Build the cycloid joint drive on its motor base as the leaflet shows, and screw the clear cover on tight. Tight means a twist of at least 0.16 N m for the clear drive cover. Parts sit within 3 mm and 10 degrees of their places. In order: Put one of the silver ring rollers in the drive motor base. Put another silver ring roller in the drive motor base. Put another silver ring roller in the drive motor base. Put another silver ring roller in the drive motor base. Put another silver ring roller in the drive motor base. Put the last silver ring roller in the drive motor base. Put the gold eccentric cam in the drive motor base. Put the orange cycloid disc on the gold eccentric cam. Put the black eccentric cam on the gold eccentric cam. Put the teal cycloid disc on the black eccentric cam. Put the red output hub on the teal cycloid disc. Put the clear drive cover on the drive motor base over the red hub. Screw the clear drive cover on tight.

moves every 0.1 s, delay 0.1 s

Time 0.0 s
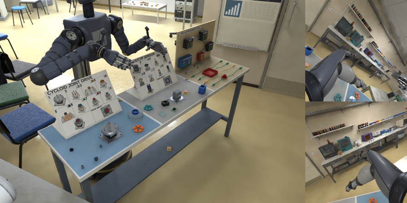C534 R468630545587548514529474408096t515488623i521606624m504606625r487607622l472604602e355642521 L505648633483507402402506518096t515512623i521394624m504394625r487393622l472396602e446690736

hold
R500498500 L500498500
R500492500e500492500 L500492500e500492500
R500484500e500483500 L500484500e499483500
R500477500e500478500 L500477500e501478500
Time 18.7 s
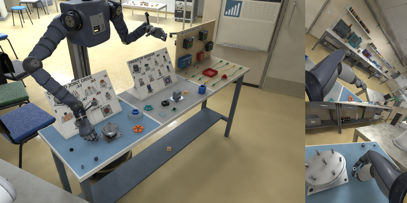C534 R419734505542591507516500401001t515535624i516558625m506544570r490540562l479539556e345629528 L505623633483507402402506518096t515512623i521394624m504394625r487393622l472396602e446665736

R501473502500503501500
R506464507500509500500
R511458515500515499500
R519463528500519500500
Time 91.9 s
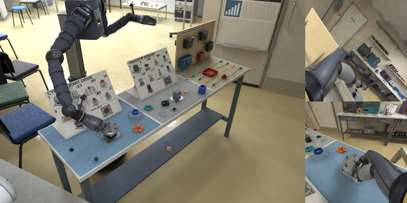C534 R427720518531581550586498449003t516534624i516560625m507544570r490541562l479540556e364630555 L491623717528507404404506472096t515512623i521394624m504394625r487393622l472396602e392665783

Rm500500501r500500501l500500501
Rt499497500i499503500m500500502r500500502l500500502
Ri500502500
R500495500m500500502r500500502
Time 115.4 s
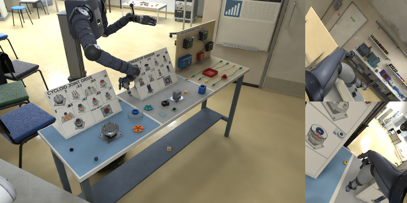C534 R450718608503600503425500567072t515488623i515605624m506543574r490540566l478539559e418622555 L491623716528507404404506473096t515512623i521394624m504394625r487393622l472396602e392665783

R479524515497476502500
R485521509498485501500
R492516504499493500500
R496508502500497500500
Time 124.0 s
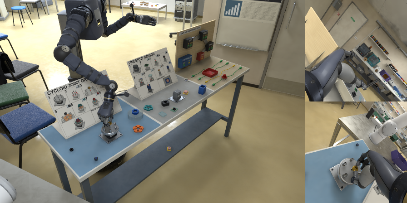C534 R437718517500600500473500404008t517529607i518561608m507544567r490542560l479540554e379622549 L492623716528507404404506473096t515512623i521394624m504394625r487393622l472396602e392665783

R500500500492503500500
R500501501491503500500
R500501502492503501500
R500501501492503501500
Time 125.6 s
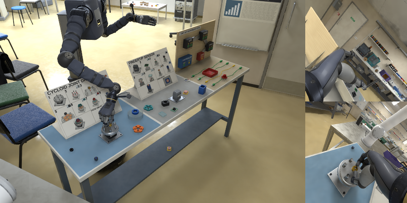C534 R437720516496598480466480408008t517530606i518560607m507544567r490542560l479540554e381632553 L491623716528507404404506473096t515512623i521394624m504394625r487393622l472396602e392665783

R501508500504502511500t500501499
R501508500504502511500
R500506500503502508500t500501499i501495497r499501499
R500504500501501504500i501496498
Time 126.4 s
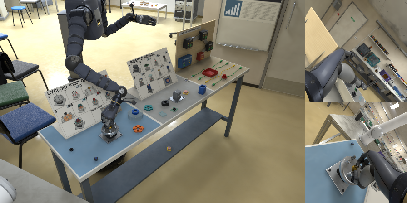C534 R436724517477597488466480408007t517531606i518561608m507544568r490542560l479540554e388639557 L491623716528507404404506473096t515512623i521394624m504394625r487393622l472396602e392665783

R500501500i501496498
Ri500499499
Rt500499500i500501500
Rt500497500i500502500
Rt500496500i500504500
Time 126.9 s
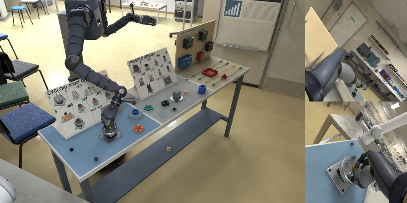C534 R436724517477597488466480408007t517531606i518562608m507544568r490542560l479540554e388639557 L491623716528507404404506473096t515512623i521394624m504394625r487393622l472396602e392665783

Rt499495500i499505500
Rt500496500i499506500m500499503r500500502l500500502
Rm500499505r500498503
Rt501498501m500500505r500499504
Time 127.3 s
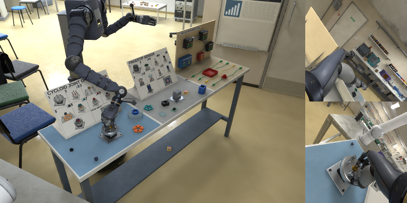C534 R436724517477597488466480408015t516526606i517567608m507544568r490542560l479540555e388639557 L492623716528507404404506473096t515512623i521394624m504394625r487393622l472396602e392665783

Rr500499503l500500502
R500499500m500500502
R500495500r500500502l500500502
R500489500t500499500i500501500
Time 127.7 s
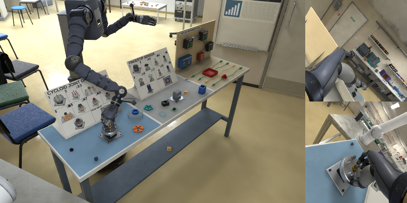C534 R436724517477597488466480408018t517524607i517570608m507544573r490540565l478540558e388639556 L492623716528507404404506473096t515512623i521394624m504394625r487393622l472396602e392665783

R501483501l500499501
R505480502501498499500t499497500i499504500
R520486507502495497500t498490503i498510502e504492496
R536494513503491495500t499497500i499503500l501500501
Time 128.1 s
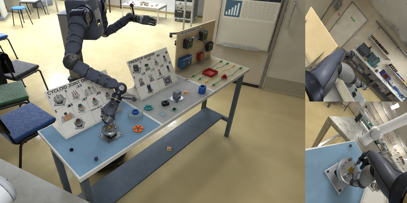C534 R438717517478597488467481407020t517523607i517571608m507543574r490540566l478540559e387635554 L492623716528507404404506473096t515512623i521394624m504394625r487393622l472396602e392665783

R546500517505487493500t499492504i499508505
R549502519506485492500
R549503518506485492500t499491510i499512513
R546505517507486493500t500494509i500506509
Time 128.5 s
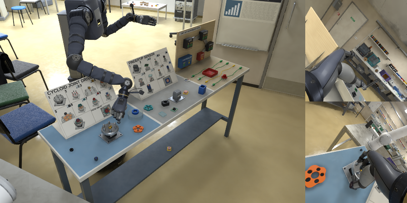C534 R457716525489599492483490402033t515514610i515581613m507543574r490540566l479539560e392638556 L492623716528507404404506473096t515512623i521394624m504394625r487393622l472396602e392665783

R539509514506488494500t500492510i500506509
R531512510504491495500t501484508i501514504
R519515506502495497500t500481504i500516502
R508516502501498498500t500486500i500513499
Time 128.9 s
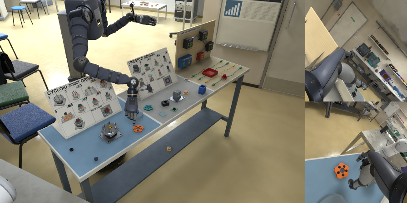C534 R474720531498600499501499400051t515502623i515593625m507543574r490540566l479539560e399643560 L491623716528507404404506473096t515512623i521394624m504394625r487393622l472396602e392665783

R502510500
hold
hold
hold
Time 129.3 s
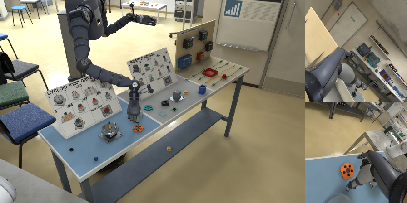C534 R477724532500600500502500400071t515488623i515606623m507543574r490540566l479539560e401645562 L491623716528507404404506473096t515512623i521394624m504394625r487393622l472396602e392665783

R500500500
hold
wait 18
R501507500t500504501i500492502
R503513500t499508501i500488502
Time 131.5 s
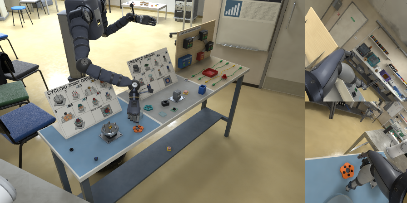C534 R477724532500600500502500400071t515488623i515606623m507543574r490540566l479539560e401645562 L492623716528507404404506473096t515512623i521394624m504394625r487393622l472396602e392665783

R503516500t499513501e509505506
R502517500t500512500i500494500
R501516500t500504500i500495500
R500515501i500498500
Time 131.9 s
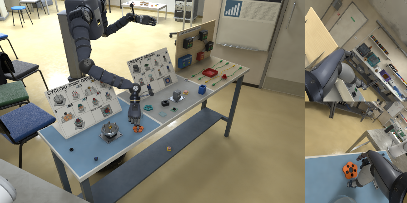C534 R478731532500600500502500400053t515501625i515594625m507543574r490540566l479539560e404648565 L492623716528507404404506473096t515512623i521394624m504394625r487393622l472396602e392665783

R499511500t500507500i500491500m500500499r500500499l500500499
R500508501t500503500i500499500m500500501r501500500l500499500
Rt500507500i500493500m499500500r500500499l500500499
Rt500498500i500503500m500500501r500500501l500500501
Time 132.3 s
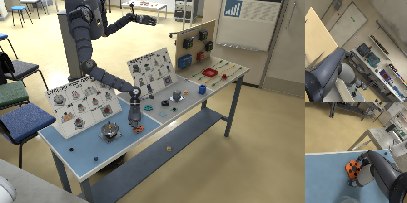C534 R478736532500600500502500400044t515506625i515587625m507543574r490540565l479539559e406650568 L491623716528507404404506473096t515512623i521394624m504394625r487393622l472396602e392665783

Ri500503500
Ri500505500
Rt500504500i501496500
Rt500511500i501489500
Ri500489500
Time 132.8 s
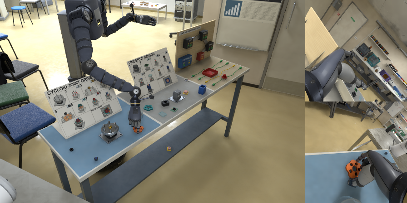C534 R478736532500600500502500400045t515506625i515588625m507543574r490540566l478539560e406650568 L491623716528507404404506473096t515512623i521394624m504394625r487393622l472396602e392665783

Rt500502500i500496500m500500499r500500499l501500499
Rt500503500i500496500m500500497r500500497l501500497
Rt500504500i500495500
Rm500500497r500500497
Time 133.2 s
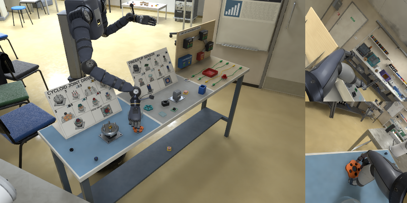C534 R478736532500600500502500400040t515510625i515585625m507543573r490540565l479539558e406650568 L491623716528507404404506473096t515512623i521394624m504394625r487393622l472396602e392665783

Ri501495500m500500497r500500497l500500498
hold
Rm500500497r500501498l500500498
R500496500
R500490500
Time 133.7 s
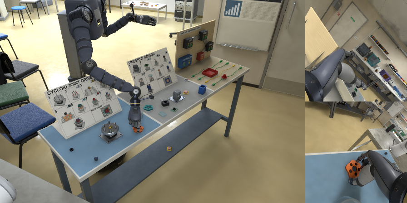C534 R478736532500600500502500400039t515510625i515585625m507543568r490541561l479539555e406650568 L491623716528507404404506473096t515512623i521394624m504394625r487393622l472396602e392665783

R500484499
R498479500
R495471499500501500500
R490464496500503500500
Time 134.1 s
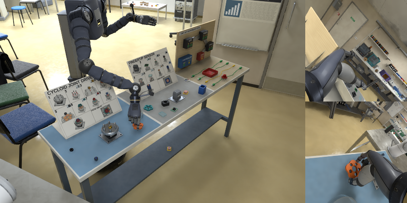C534 R477728532500600500502500400039t515510625i515584625m507543568r490541561l479539555e404647565 L492623716528507404404506473096t515512623i521394624m504394625r487393622l472396602e392665783

R476463491500505501500
R463465486500506501500e469466474
R453474482500506500500e465459474
R448483480501507500500
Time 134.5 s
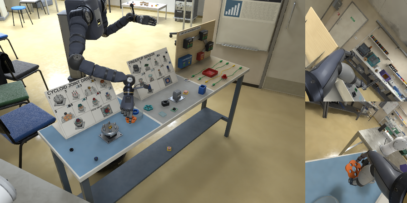C534 R465713527500600499494499400039t515510625i515584625m507543568r490541561l479539555e393637555 L492623716528507404404506473096t515512623i521394624m504394625r487393622l472396602e392665783

R451489482501507500500
R457493484500505500500
R464498486500504501500
R471503489501503501500
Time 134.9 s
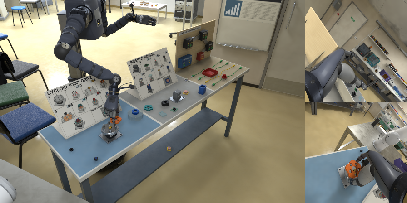C534 R443709518500600500485500401039t515510625i515584625m507543568r490541561l479539555e380614546 L491623716528507404404506473096t515512623i521394624m504394625r487393622l472396602e392665783

R482510493
R491514497500501500500
R497510499
hold
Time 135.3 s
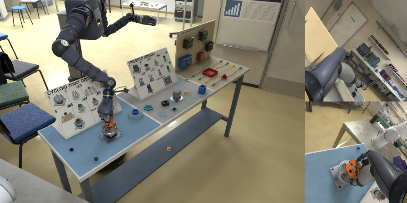C534 R438713516500600500483500401039t515510625i515584625m507543568r490541561l479539555e379614546 L491623716528507404404506473096t515512623i521394624m504394625r487393622l472396602e392665783

Rt501505500r500501499l500501499
hold
hold
R500501501
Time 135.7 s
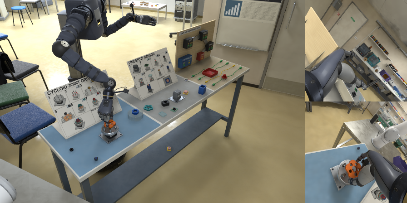C534 R438713517500600500483500401039t515510625i515584625m507543568r490542560l478540554e379614546 L492623716528507404404506473096t515512623i521394624m504394625r487393622l472396602e392665783

R500503502500501500500
R500505502
R500505501
R499505501
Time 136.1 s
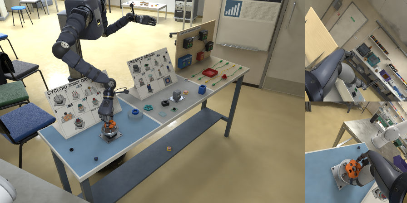C534 R438715517500600500482500402039t516510625i515584625m507543568r490542560l478540554e379616547 L492623716528507404404506473096t515512623i521394624m504394625r487393622l472396602e392665783

R499505501
R500505500
R500505500
R500505500
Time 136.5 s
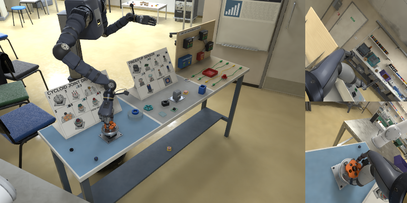C534 R438717517500600500482500402039t516510625i515584625m507543568r490542560l478540554e379619548 L491623716528507404404506473096t515512623i521394624m504394625r487393622l472396602e392665783

R500504500
R500505500
R500505500
R499505500
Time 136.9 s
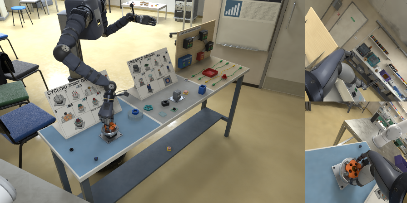C534 R438719517500600500482500402039t516510625i516584625m507543568r490542560l478540554e379621548 L492623716528507404404506473096t515512623i521394624m504394625r487393622l472396602e392665783

R500505500
hold
hold
hold
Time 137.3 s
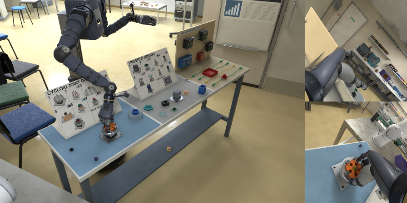C534 R438721517500600500482500402040t516509625i515585625m507543568r490542560l478540554e379623549 L491623716528507404404506473096t515512623i521394624m504394625r487393622l472396602e392665783

R500501500t500504500i500496500
Rt500501500i500499500
Rt500499500i500501500
Rt500498500i500502500
Rt500497500i500504500
Rt500496500i500505500
Rt500497500
Ri500504500
R500500500
R500496500
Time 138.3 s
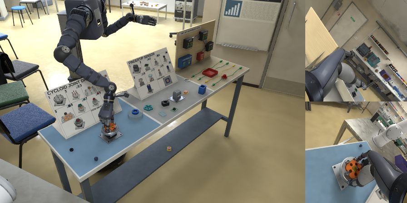C534 R438721517500600500482500402047t516505625i515590625m507543568r490542560l478540554e379623549 L491623716528507404404506473096t515512623i521394624m504394625r487393622l472396602e392665783

R500491500t500496500i501506500m500500502r500499502l500500501
R500487499t500493500i500506500m500500504r500498503l500500502
R500486500t500495500i500503500m500500505r500499505
R500486500t500489499i500508499m500500504r500499503l500500502
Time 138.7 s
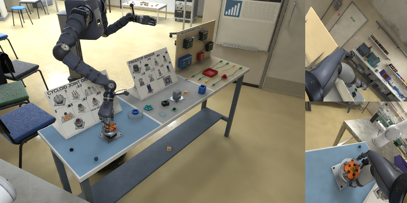C534 R438717517500600500482500402055t516500625i515596625m507543570r490540562l478540555e379619548 L492623716528507404404506473096t515512623i521394624m504394625r487393622l472396602e392665783

R500486500t500489498i500509498m500500503r500500502
R500491500r500500502l500500502
hold
Rl501499502
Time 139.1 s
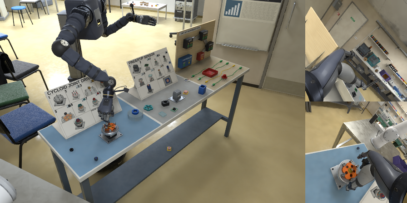C534 R438712517500600500482500402070t515489623i515605624m507543574r490540565l478540558e379613546 L492623716528507404404506473096t515512623i521394624m504394625r487393622l472396602e392665783

Rl501499502
Rl500499501
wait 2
B501500499
Rl501500500 B505500490
B513500475
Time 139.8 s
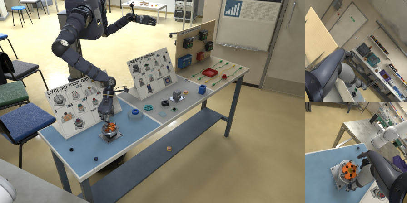C534 R438712517500600500482500402071t515488623i515605623m507543574r490540566l478539559e379613546 L492623716528507404404506473096t515512623i521394624m504394625r487393622l472396602e392665783

R500501499 B522499460
L504501497 B529499448
R502502498 B534498439
R501501499 B537498434
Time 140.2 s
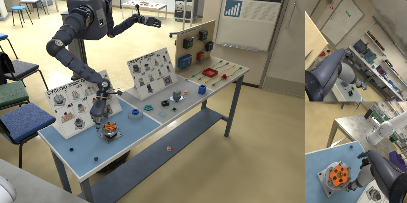C534 R427712510500600500471500404071t515488623i515605623m507543574r490540566l479539559e372613545 L503623702517507402401506484096t515512623i521394624m504394625r487393622l472396602e412665779

B537498433
B535498437
B531498443
B525499455
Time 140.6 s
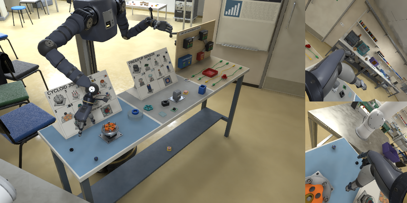C534 R404712499500600500450500413071t515488623i515605623m507543574r490540566l479539559e358613546 L521623668494507400400505506096t515512623i521394624m504394625r487393622l472396602e453665763

B517499470
R500499501 B509500485
R500498502 L498499504
hold
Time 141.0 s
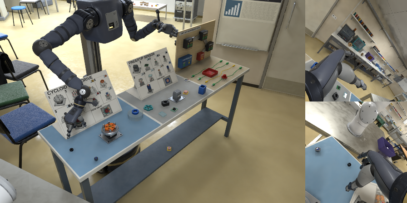C534 R396713496500600500444500417071t515488623i515605623m507543574r490540566l479539559e354613546 L526623655486507401401505514096t515512623i521394624m504394625r487393622l472396602e462665757

hold
hold
hold
hold
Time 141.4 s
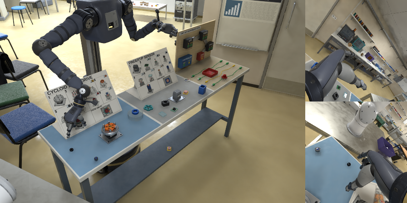C534 R396712496500600500444500417071t515488623i515605623m507543574r490540566l479539559e354613546 L526623656486507401401506514096t515512623i521394624m504394625r487393622l472396602e462665758

hold
hold
R495506497500506500500
R492513492500513500500
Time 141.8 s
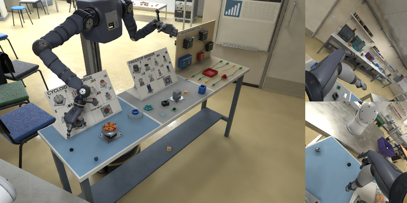C534 R396712496500600500444500417071t515488623i515605623m507543574r490540566l479539559e354613546 L526623656486507401401506514096t515512623i521394624m504394625r487393622l472396602e462665757

R490519488500521500500
R488522487500528500500
R488523488500530500500
R489521489499527500500
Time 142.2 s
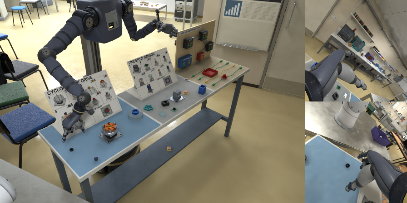C534 R391720492500600501421501438071t515488623i515605623m507543574r490540566l479539559e358628550 L526623656486507401401506514096t515512623i521394624m504394625r487393622l472396602e462665757

R491519492499520500500
R494515495500512501500
R497508498500506501500
hold
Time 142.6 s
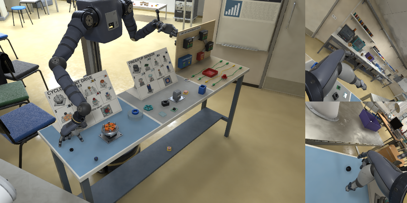C534 R387729488500600501406500466071t515488623i515605623m507543574r490540566l479539559e369641552 L526623656486507401401506514096t515512623i521394624m504394625r487393622l472396602e462665757

R500500500
hold
hold
hold
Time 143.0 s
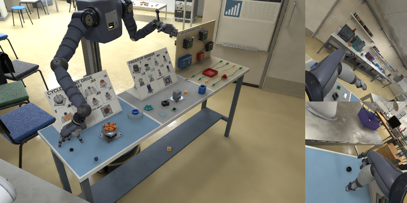C534 R387729488500600500406500467071t515488623i515605623m507543574r490540566l479539559e370641552 L526623656486507401401506514096t515512623i521394624m504394625r487393622l472396602e462665757

hold
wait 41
R500504499t500507502i500492502
R499508498t500517504i500482504m500500499r500500498l500500499
R499509498t500508501i500491501m499500500r499500500l500500501
